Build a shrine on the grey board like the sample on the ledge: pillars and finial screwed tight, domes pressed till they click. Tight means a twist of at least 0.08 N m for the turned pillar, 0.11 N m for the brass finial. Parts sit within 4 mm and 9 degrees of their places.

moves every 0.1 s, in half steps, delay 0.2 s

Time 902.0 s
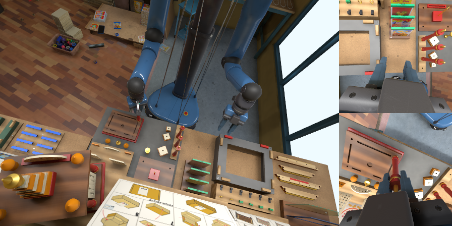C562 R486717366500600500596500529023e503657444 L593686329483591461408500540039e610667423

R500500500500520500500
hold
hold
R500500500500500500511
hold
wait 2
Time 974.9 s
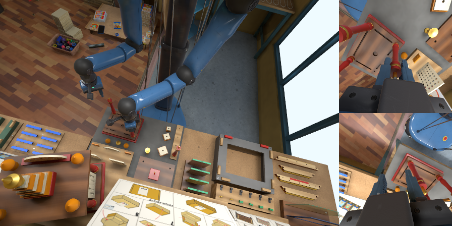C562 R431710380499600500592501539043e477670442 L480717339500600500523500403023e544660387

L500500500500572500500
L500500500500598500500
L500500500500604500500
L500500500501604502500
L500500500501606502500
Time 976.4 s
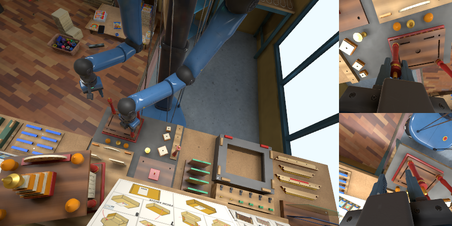C562 R430710380499600500592501539043e477670442 L480717339500600500428500570023e543660387

L503500501500606500500
L503500501500604500500
L503500501500604500500
L503500498500606500500
L503500498500606500500
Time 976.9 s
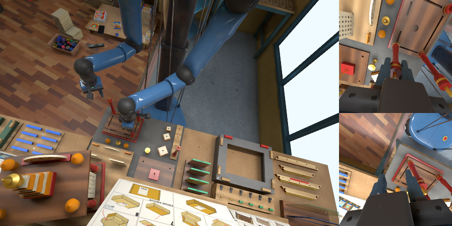C562 R430710380499600500592501539043e477670442 L479717339500600500520500598023e543660387

L503500498500606500500
L503502498500604500500
L503502498500604500500
L503502498500606500500
L503502498500606500500
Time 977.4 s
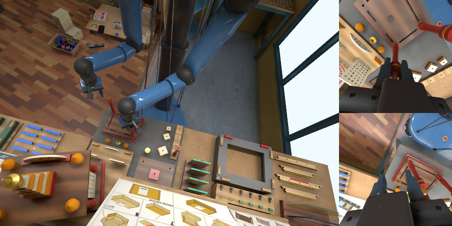C562 R430710380499600500592501539043e477670442 L480717339500600500593500536023e544660387

L502502499500596500500
L501502497500580500500
L501500497500560500500
L501500497500540500500
L501500497500522500500
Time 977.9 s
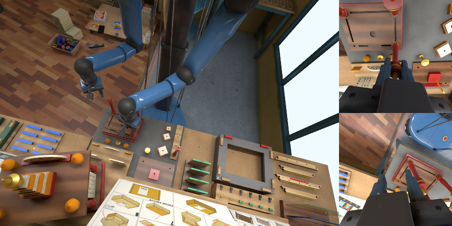C562 R431710380499600500592501539043e477670442 L480717339500600500587500451023e544660387

L501500497500508500500
hold
hold
L501500497500500500511
hold
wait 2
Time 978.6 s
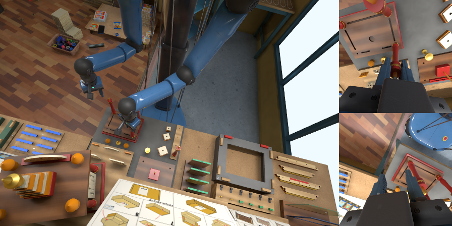C562 R431710380499600500592501539043e477670442 L480717339500600500579500438023e544660387

L500500500500488500500
L501500502500450500500
L501500502500412500500
L500500500500398500500
L500500500500396500500
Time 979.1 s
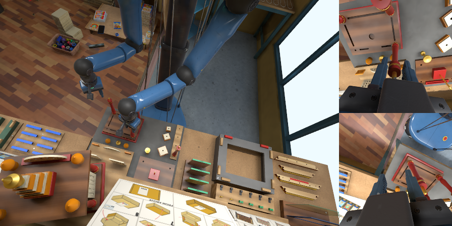C562 R431710380499600500592501539043e477670442 L480717339500600500588500453034e544660387

L500498500500394500500
L500498500500394500500
L500500500500396500500
L500500500500396500500
L501500502502394499500
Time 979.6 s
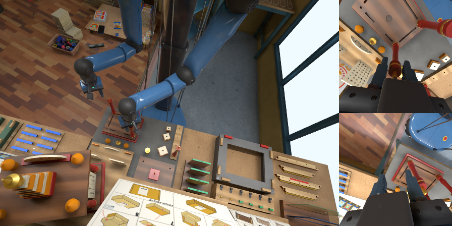C562 R431710380499600500592501539043e477670442 L480717339500600500588500548034e544660387

L500500500502394499500
L500500500500396500500
L500498500500396500500
L500498500500394500500
L500500500500394500500
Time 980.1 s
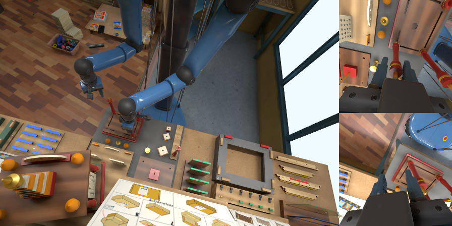C562 R431710380499600500592501539043e477670442 L480717339500600500507500600034e544660387

L500500500500396500500
L500500500500394500500
L500500500500394500500
L501500502500394500500
L501498502500396500500
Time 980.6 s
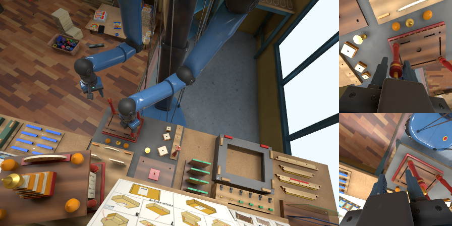C562 R431710380499600500592501539043e477670442 L480717339500600500426500567034e544660387

L500498500500396500500
L500500500500396500500
L500500500500394500500
L500500500501394502500
L500500500501396502500
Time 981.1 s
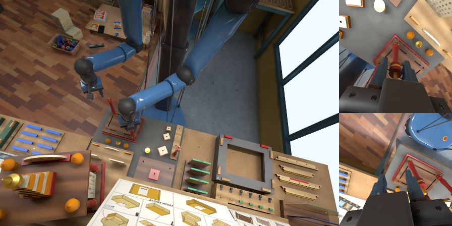C562 R431710380499600500592501539043e477670442 L480717339500600500404500473034e544660387

L500500500500396500500
L500498500500398500500
L500498500500412500500
L501500502500428500500
L501500502500450500500
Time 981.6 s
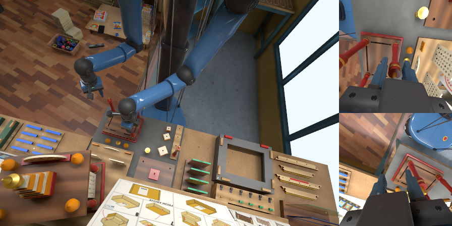C562 R431710380499600500592501539043e477670442 L480717339499600500480500402034e544660387

L500500500500468500500
hold
L500500500500496500500
L500500500500500500466
hold
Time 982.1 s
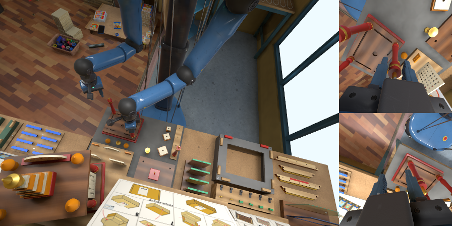C562 R431710380499600500592501539043e477670442 L480717339499600500522500402034e544660387

hold
hold
hold
L502498499500528500500
L500498500500570500500
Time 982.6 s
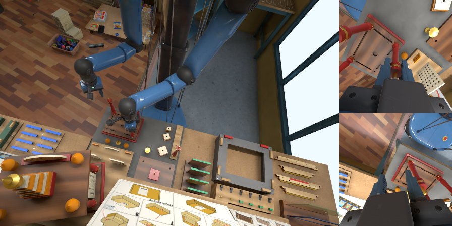C562 R431710380499600500592501539043e477670442 L480718339499600500522500403023e544660387

L500498500500596500500
L500498500500604500500
L500498500500606500500
L500498500500606500500
L500498500500606500500
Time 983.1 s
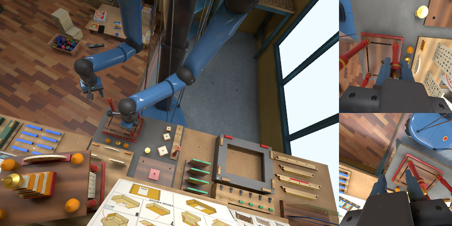C562 R431710380499600500592501539043e477670442 L480718339499600500459500409023e544660387

L500498500500606500500
L500498500498604501500
L500498500498604501500
L502498499500606500500
L503500501500606500500
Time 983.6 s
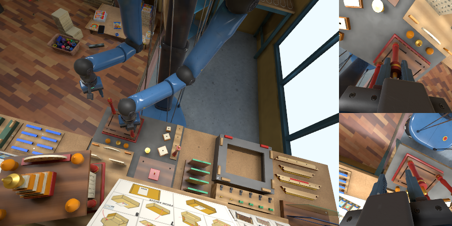C562 R431710380499600500592501539043e477670442 L480718339500600500401500486023e544660387

L503500501498606501500
L503500501498606501500
L503500501500606500500
L503500501500604500500
L503500501500604500500
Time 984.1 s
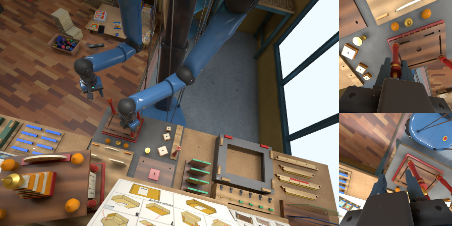C562 R430710380499600500592501539043e477670442 L480718339500600500428500570023e544660387

L503500501500606500500
L503500501500606500500
L502500499500604500500
L503500498500604500500
L503500498500606500500
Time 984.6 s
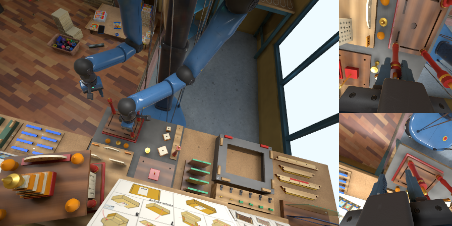C562 R430710380499600500592501539043e477670442 L480718339500600500530500595023e543660387

L503500498500606500500
L502500499500604500500
L502500499500604500500
L502500499500606500500
L502500499500596500500
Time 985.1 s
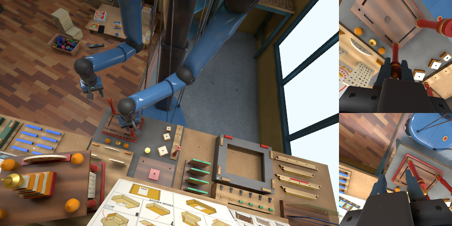C562 R430710380499600500592501539043e477670442 L480718339500600500597500526023e543660387

L502500499500580500500
L502500499500560500500
L501500497500540500500
L501500497500524500500
hold
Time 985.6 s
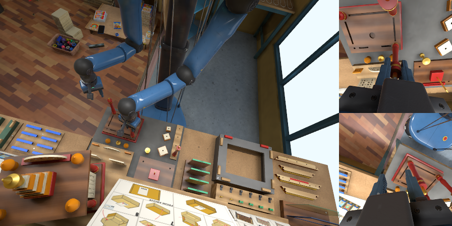C562 R431710380499600500592501539043e477670442 L480718339500600500585500448023e544660387

hold
L502500499500498500511
hold
hold
hold
hold
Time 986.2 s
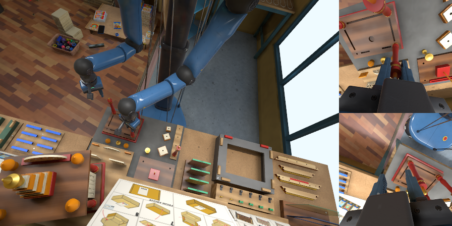C562 R430710380499600500592501539043e477670442 L480718339500600500579500439023e544660387

hold
hold
L498498501500472500500
L498498501500428500500
L500500500500402500500
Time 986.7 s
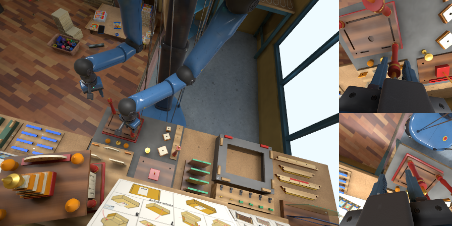C562 R431710380499600500592501539043e477670442 L480718339500600500581500441034e544660387

L500500500500396500500
L500500500500394500500
L500500500500394500500
L500500500500394500500
L500498500500394500500
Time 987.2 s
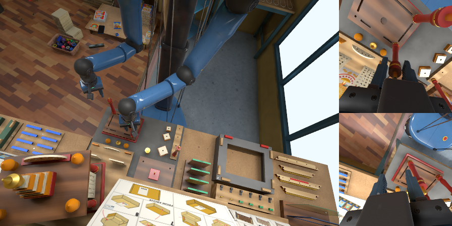C562 R431710380499600500592501539043e477670442 L480718339500600500595500530034e544660387

L501498502500394500500
L501500502500394500500
L500500500500394500500
L500500500500394500500
L500500500501394502500
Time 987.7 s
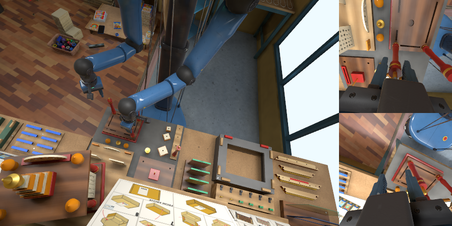C562 R431710380499600500592501539043e477670442 L480718339500600500525500597034e544660387

L500500500503394501500
L500498500502394499500
L500498500500394500500
L500500500500394500500
L501500502500394500500
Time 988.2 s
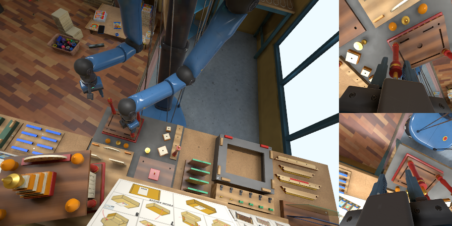C562 R431710380499600500592501539043e477670442 L480718339500600500431500572034e544660387

L500500500500404500500
L500500500500420500500
L500498500500440500500
L500498500500460500500
L500500500500478500500
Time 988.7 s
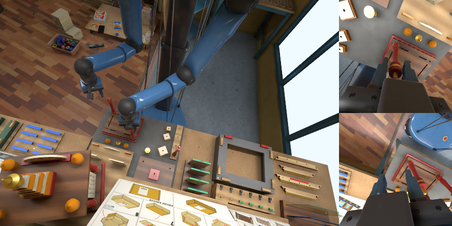C562 R431710380499600500592501539043e477670442 L480718339500600500400500493034e544660387

L500500500500492500500
hold
L500500500500500500466
hold
hold
hold
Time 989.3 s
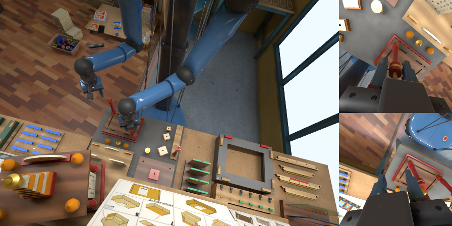C562 R431710380499600500592501539043e477670442 L480718339500600500402500479034e544660387

hold
L501498502500526500500
L501498502500568500500
L501498502500594500500
L501498502500600500500
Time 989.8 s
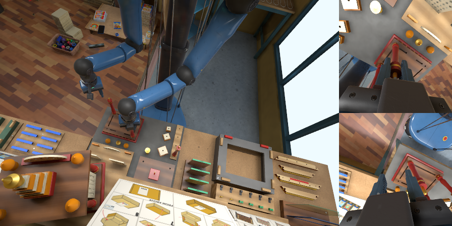C562 R431710380499600500592501539043e477670442 L480718339500600500402500481023e544660387

L503498501500602500500
L503498501500602500500
L503500501500600500500
L503500501500600500500
L503500501500602500500
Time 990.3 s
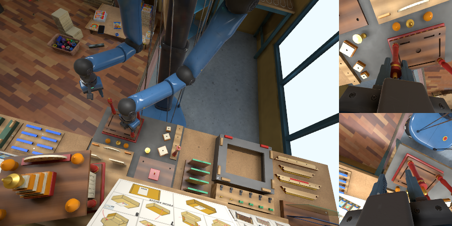C562 R430710380499600500592501539043e477670442 L480718339500600500430500572023e544660387

L503500501500602500500
L502500499500602500500
L502500499500600500500
L502500499500600500500
L502500499500602500500
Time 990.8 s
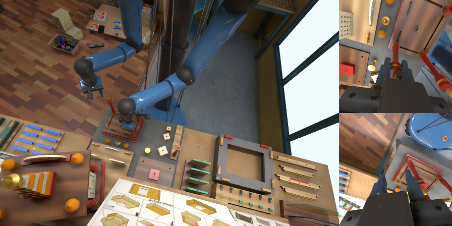C562 R430710380499600500592501539043e477670442 L480718339500600500520500598023e543660387

L502500499500586500500
L502500499500560500500
L502500499500546500500
L502500499500542500500
L502500499500540500500
